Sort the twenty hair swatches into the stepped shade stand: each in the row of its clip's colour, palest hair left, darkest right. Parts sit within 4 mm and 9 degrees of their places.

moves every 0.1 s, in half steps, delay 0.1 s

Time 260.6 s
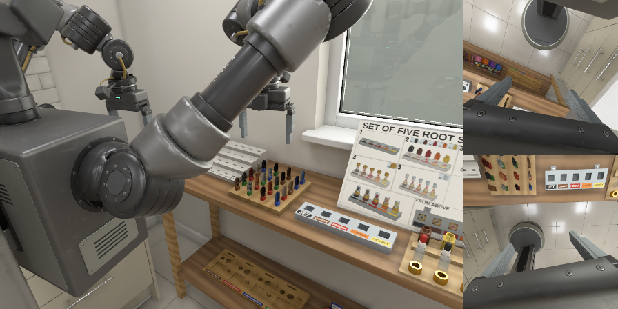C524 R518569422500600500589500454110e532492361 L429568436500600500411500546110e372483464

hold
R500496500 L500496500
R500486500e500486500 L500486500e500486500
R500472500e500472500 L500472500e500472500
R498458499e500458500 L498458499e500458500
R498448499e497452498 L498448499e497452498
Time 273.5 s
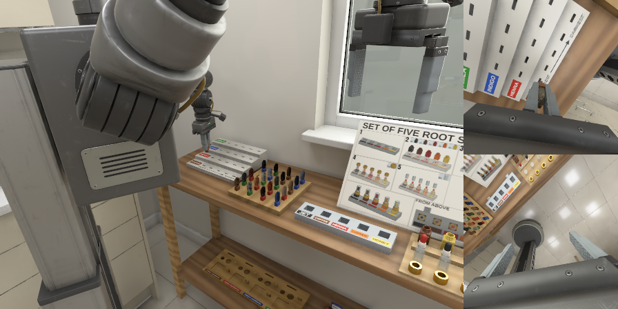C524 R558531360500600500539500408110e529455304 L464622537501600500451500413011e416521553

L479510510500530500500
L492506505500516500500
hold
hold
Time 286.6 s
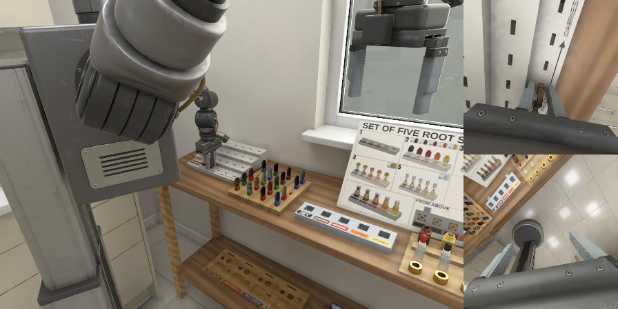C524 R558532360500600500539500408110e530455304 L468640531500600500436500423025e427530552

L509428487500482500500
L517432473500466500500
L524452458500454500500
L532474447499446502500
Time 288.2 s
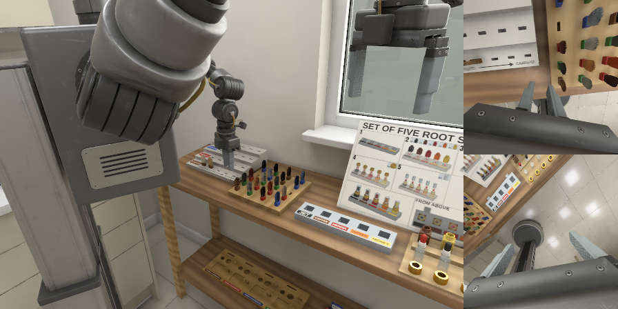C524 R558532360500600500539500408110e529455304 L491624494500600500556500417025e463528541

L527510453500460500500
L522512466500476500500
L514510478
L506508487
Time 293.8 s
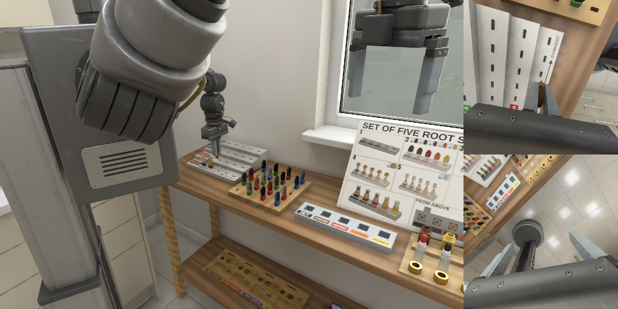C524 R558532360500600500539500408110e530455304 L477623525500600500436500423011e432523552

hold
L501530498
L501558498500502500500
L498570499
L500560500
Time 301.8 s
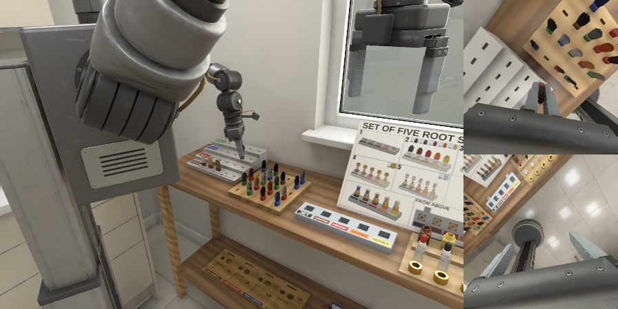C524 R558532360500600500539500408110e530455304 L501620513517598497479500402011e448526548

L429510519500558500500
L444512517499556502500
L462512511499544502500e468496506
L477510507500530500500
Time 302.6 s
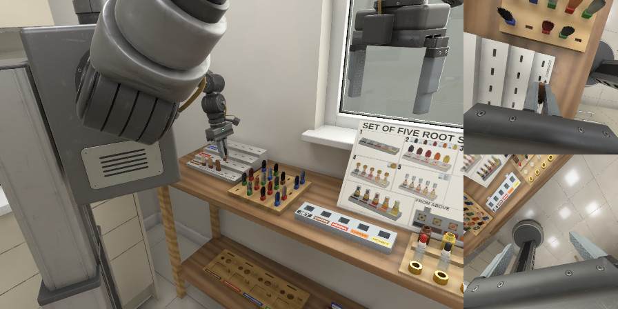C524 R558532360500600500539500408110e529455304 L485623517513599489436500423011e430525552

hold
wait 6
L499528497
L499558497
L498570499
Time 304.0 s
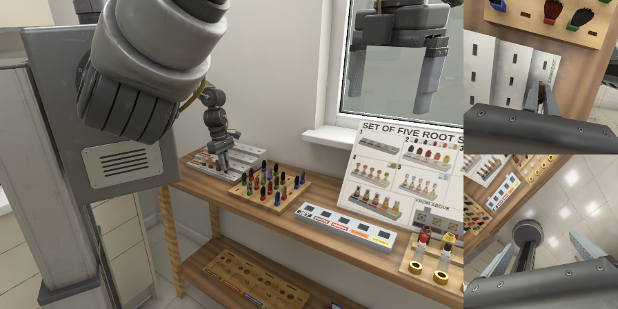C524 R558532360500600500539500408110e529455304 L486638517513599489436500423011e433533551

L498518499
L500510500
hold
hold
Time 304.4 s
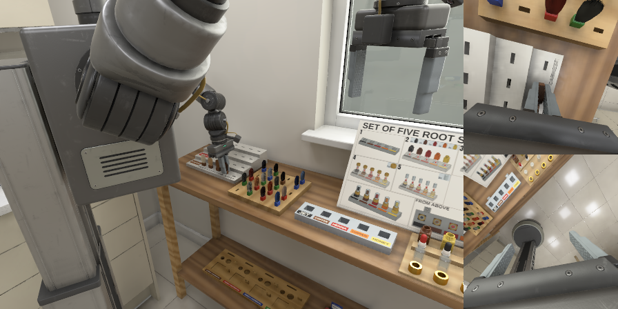C524 R558532360500600500539500408110e529455304 L486641517513599489436500423011e434535551

hold
L498500499500500500514
hold
L500500500
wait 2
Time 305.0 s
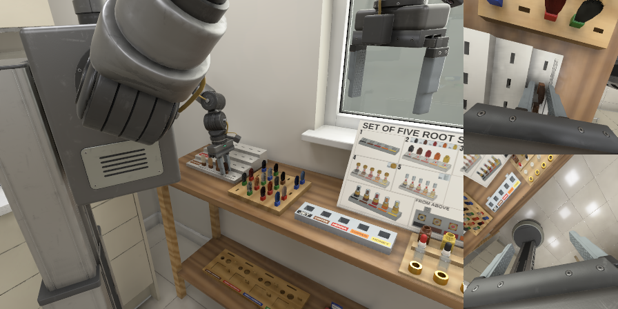C524 R558532360500600500539500408110e529455304 L485641517513599489436500423025e434535551

hold
L500486500
L500464500
L507440497500494500500e497466505
L517424492502482501500e510456504
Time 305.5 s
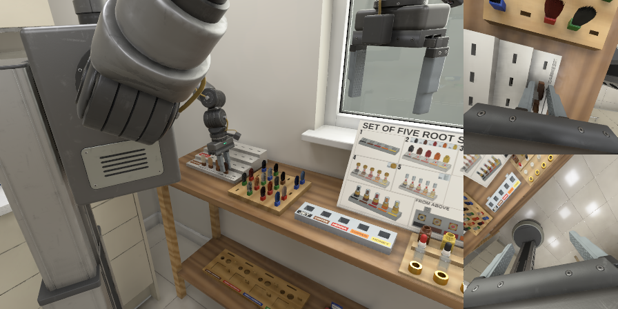C524 R558532360500600500539500408110e530455304 L486635517513598489437500422025e433532551

L534428484502468504500
L554450475504454505500
L565476468503446507500
L571490467503442507500
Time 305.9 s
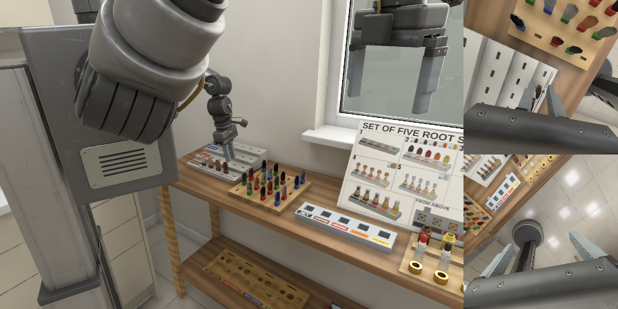C524 R558532360500600500539500408110e530455304 L493624514514599494457500410025e438527551

L570498469501442506500
L568498468501442506500
L566500466500442507500
L568498465500442507500
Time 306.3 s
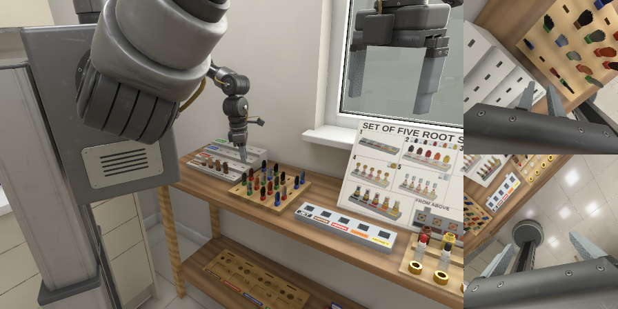C524 R558532360500600500539500408110e530455304 L507624507510599499494500400025e456528545

L569500466500442507500
L569498466498442506500
L569500466498442506500e571502448
L568500465498442503500
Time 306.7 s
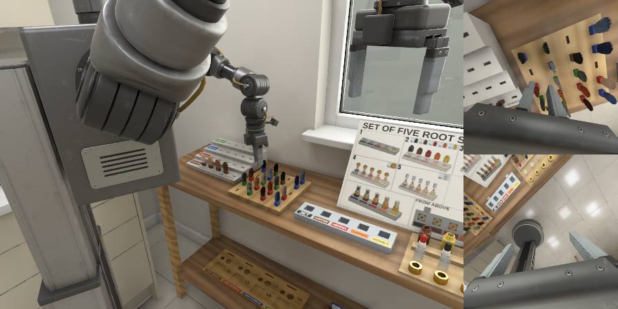C524 R558532360500600500539500408110e530455304 L520624500505600501534500406025e472529535

L566502466498442503500
L565504465497442505500
L557506470497450505500
L548510474498462503500
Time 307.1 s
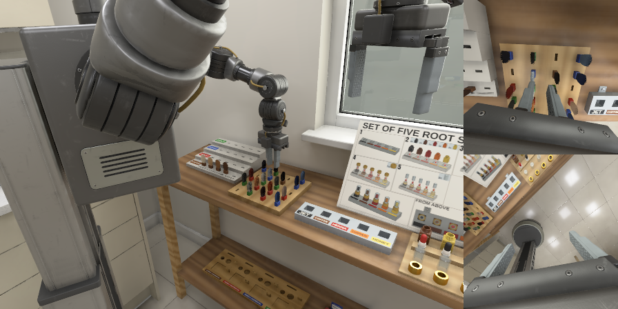C524 R558532360500600500539500408110e529455304 L533624494501600501567500426025e485531524

L535512482499476502500
L525510487
L513508494
hold
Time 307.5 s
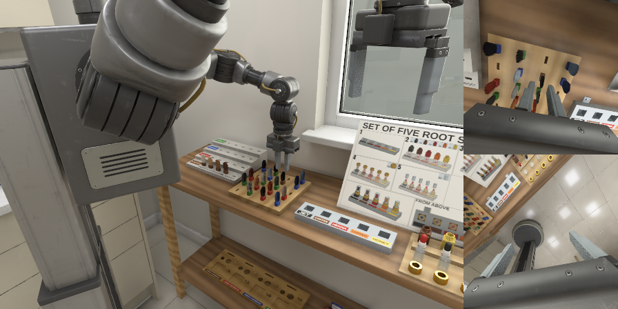C524 R558532360500600500539500408110e530455304 L540626490499600500577500437025e491534516

hold
L500500500
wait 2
L500530500
L500558500
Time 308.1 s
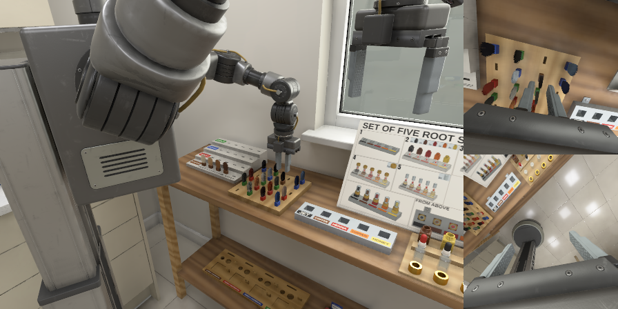C524 R558532360500600500539500408110e530455304 L540627490500600500577500437025e491534516

L500568500
L502552501
L500532500
L498518499
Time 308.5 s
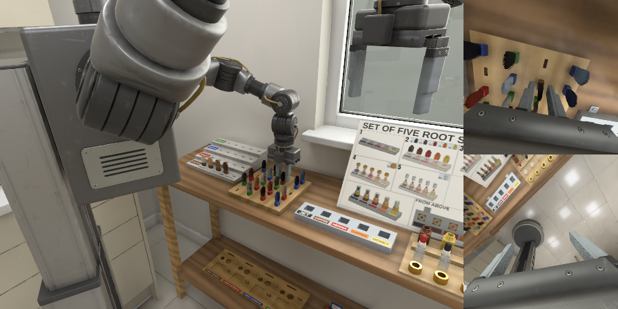C524 R558532360500600500539500408110e529455304 L541638490499600500577500436025e492541513

L500506500
hold
hold
L500500500500500500475
hold
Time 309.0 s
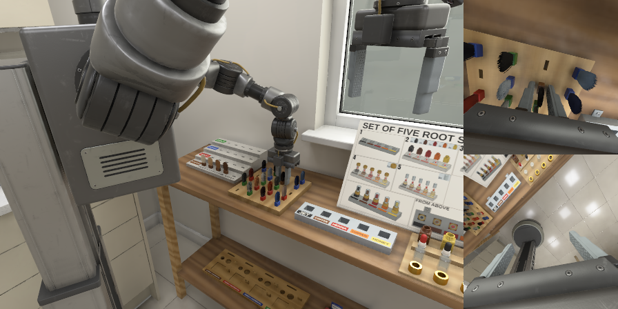C524 R558532360500600500539500408110e529455304 L540640490500600500577500436025e492543512

hold
hold
hold
hold
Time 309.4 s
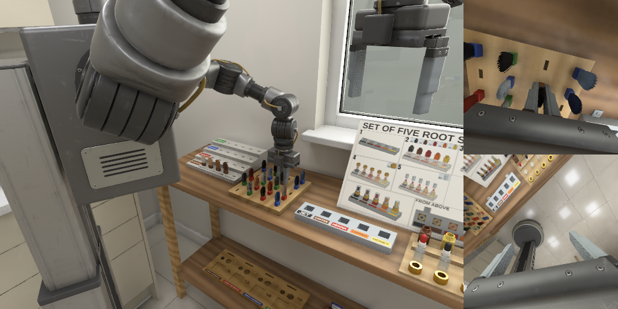C524 R558532360500600500539500408110e530455304 L540640490500600500577500436011e492543512

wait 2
L500478500
L499452502500502500500
L495424504500512500500
L485414505500524500500
L469424511500540500500
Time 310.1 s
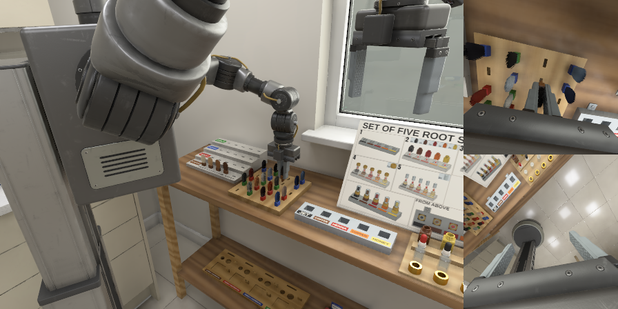C524 R558532360500600500539500408110e530455304 L540630490500600500574500433011e491535517

L451446521500552500500e470450547
L437470528499558502500
L430484531499558502500
L428494530499558502500
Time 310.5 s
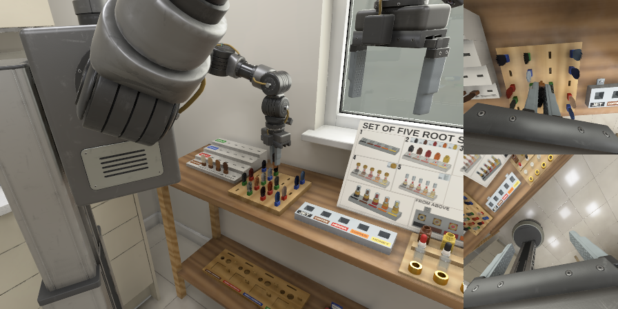C524 R558532360500600500539500408110e529455304 L532621494501600501551500414011e485528524

L428498530500558500500
L428500530500558500500
L428500530499556502500
L430500531499556502500
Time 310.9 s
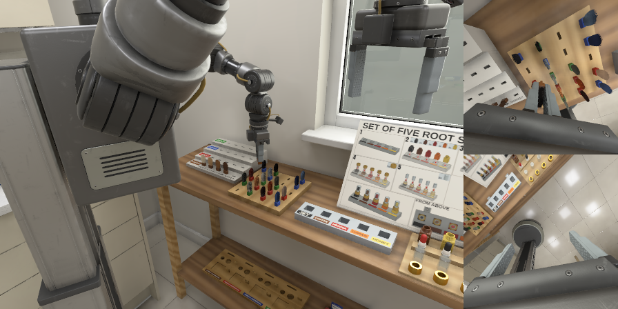C524 R558532360500600500539500408110e529455304 L518620500501600500513500401011e475526534

L430502531500558500500
L431504530500558500500
L435506527500558500500
L444510524499558502500e454494523
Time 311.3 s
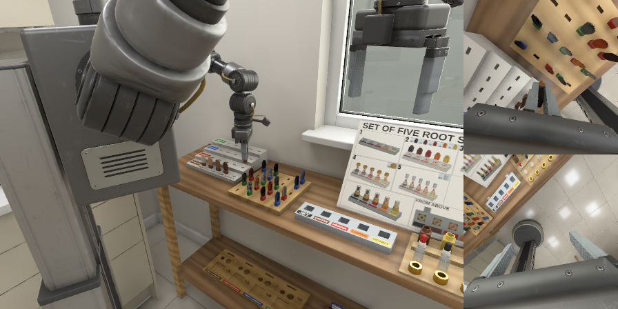C524 R558532360500600500539500408110e529455304 L503620507501600500469500405011e460524543

L455512519499554502500e467498515
L471512512500544500500e476496511
L480510509500530500500e484502506
L491508504500516500500
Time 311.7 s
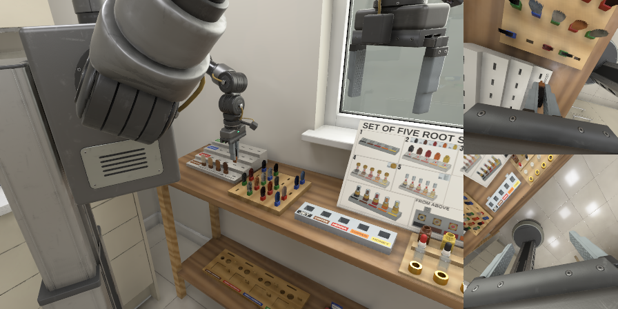C524 R558532360500600500539500408110e530455304 L495623510500600500440500420011e455524545

hold
hold
hold
hold
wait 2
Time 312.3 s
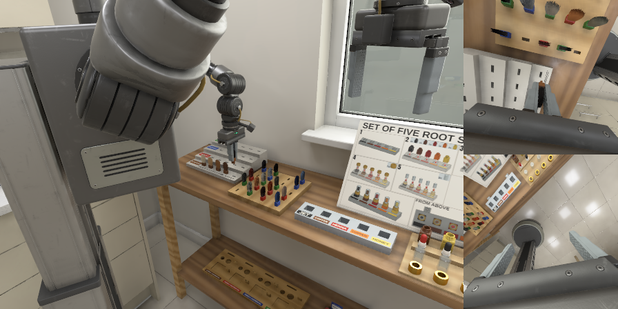C524 R558532360500600500539500408110e530455304 L494623510500600500436500423011e454524546

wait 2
L500530500
L500558500
L498572499
L500560500
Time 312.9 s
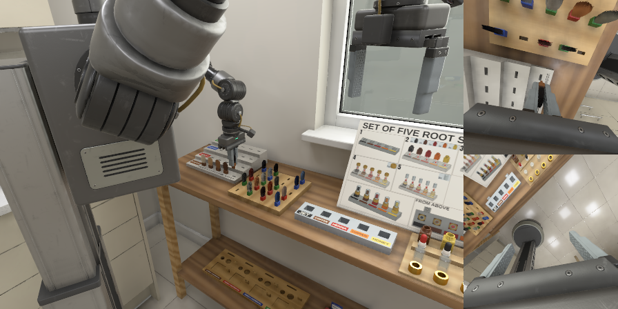C524 R558532360500600500539500408110e530455304 L494631510500600500436499423011e455528545

L500546500
L500532500
L500522500
L500518500
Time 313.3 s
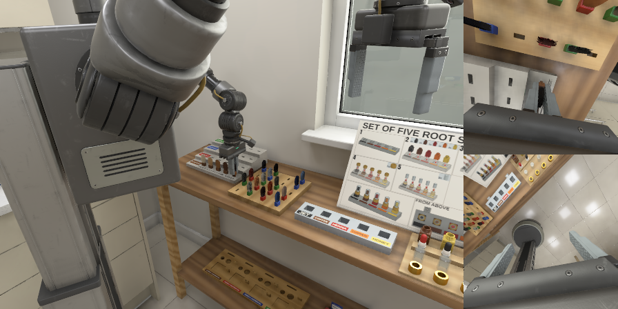C524 R558532360500600500539500408110e530455304 L494639510500600500436500423011e456534544

hold
hold
hold
L498502499500500500514
hold
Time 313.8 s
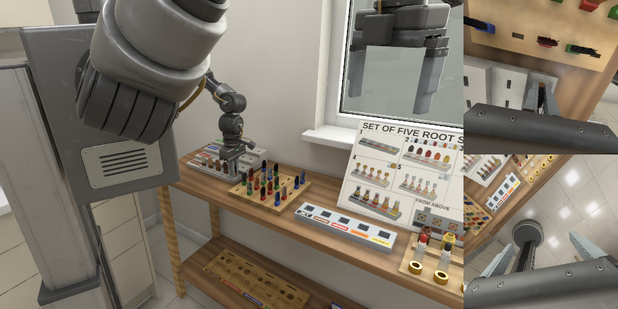C524 R558532360500600500539500408110e530455304 L494641510500600500436500423011e457536543

hold
hold
L500486500
L500464500
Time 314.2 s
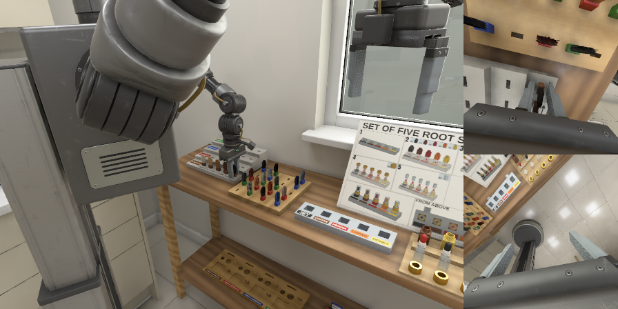C524 R558532360500600500539500408110e530455304 L494641510500600500436500423025e456535543

L505440496500494500500
L514422485500482500500
L527428472500468500500e530458491
L541450458502454501500e552470478
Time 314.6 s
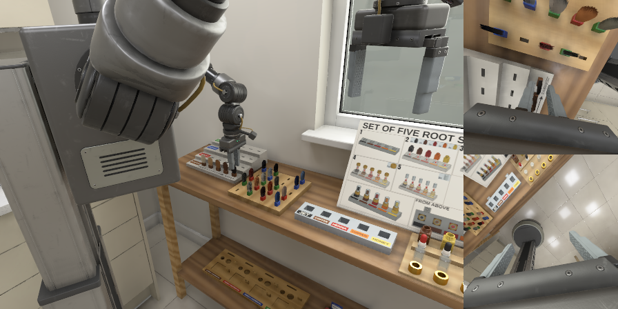C524 R558532360500600500539500408110e530455304 L495629509500600500442500418025e456530544

L551474447502446501500
L556488441500442500500
L556496441500442500500
L554500442500442500500
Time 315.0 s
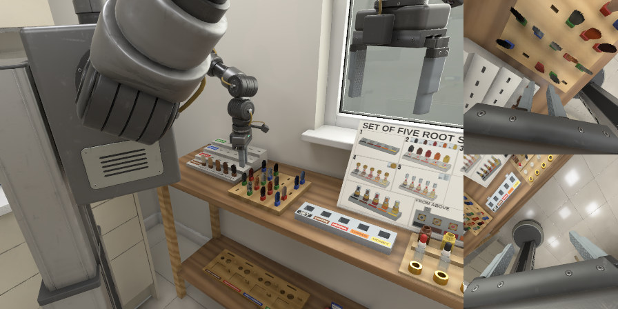C524 R558532360500600500539500408110e530455304 L505624498500600500475500403025e467527539

L555500440500442500500
L555498440500442500500
L555498440500442500500
L555500443500442500500e556504446
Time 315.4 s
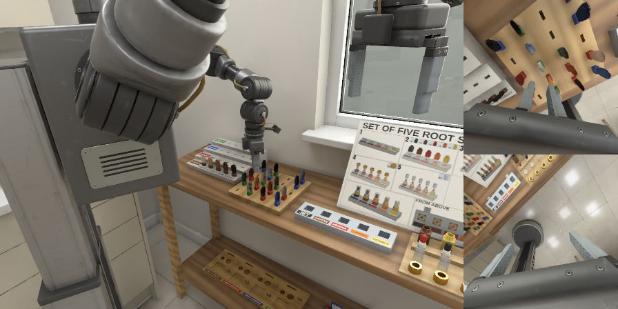C524 R558532360500600500539500408110e530455304 L516624486500600500515500401025e479529529

L555500443500442500500e555492443
L555500443501444498500e556488438
L554500442501444498500
L551506442500442500500
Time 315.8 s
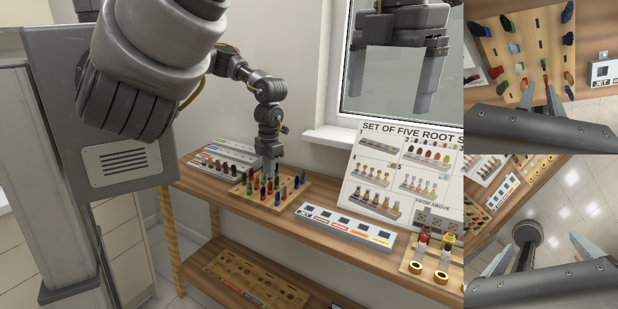C524 R558532360500600500539500408110e530455304 L527624475500600500552501414025e490529518

L546508451498448499500
L537512460500462500500
L528510471501478498500
L520510480500490500500
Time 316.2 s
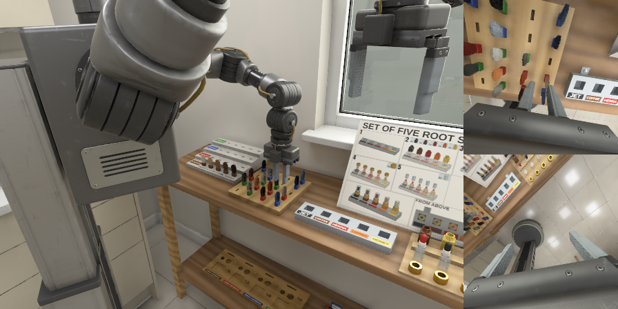C524 R558532360500600500539500408110e530455304 L536625466500600500576500435025e498532507

L511508490
L505504496
L500502500
hold
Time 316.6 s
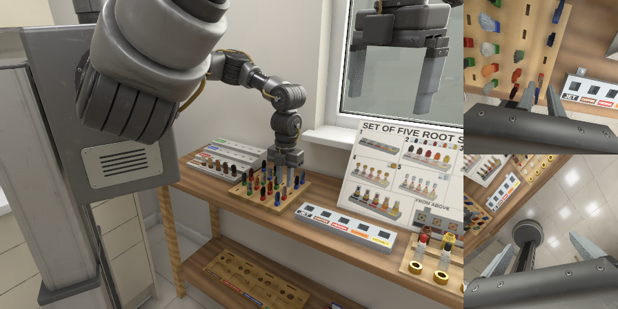C524 R558532360500600500539500408110e530455304 L538627464500600500577500437025e500534503

hold
L500500500
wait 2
L500530500
L500558500
L497568501
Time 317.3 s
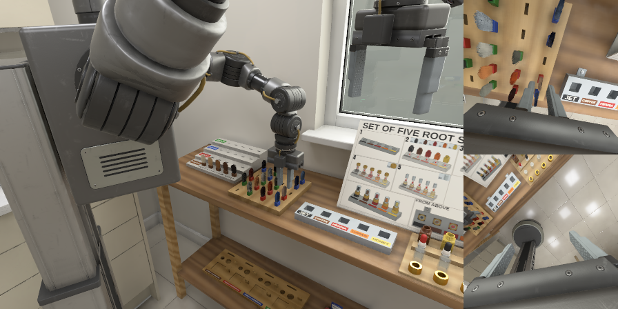C524 R558532360500600500539500408110e530455304 L538630464500600500577500437025e500535503

L500550500
L500532500501500498500
L500518500
L500508500
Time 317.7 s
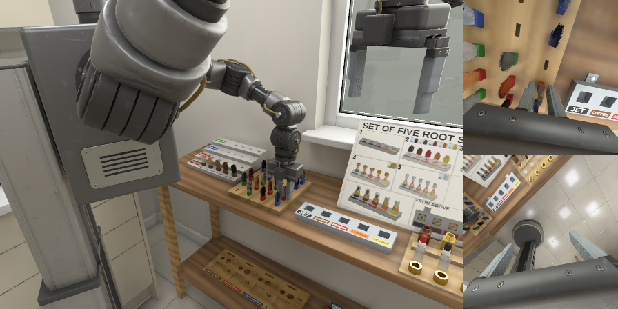C524 R558532360500600500539500408110e530455304 L538640464500600500577500436025e499542501

hold
L500500500
L500500500500500500475
hold
hold
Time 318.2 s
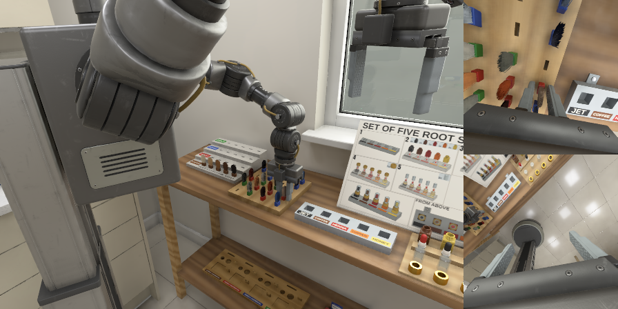C524 R558532360500600500539500408110e530455304 L538640464500600500577500437025e499543500

hold
hold
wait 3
L500476500
L499452502500502500500
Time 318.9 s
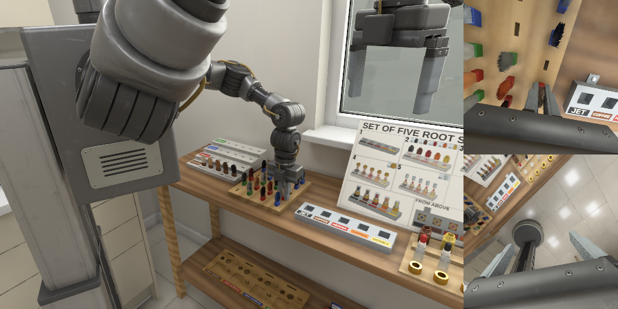C524 R558532360500600500539500408110e530455304 L538640464500600500577500437011e499543500

L497424505500510500500
L487416513500518500500
L469420537500528500500
L447440564499536502500e465434570
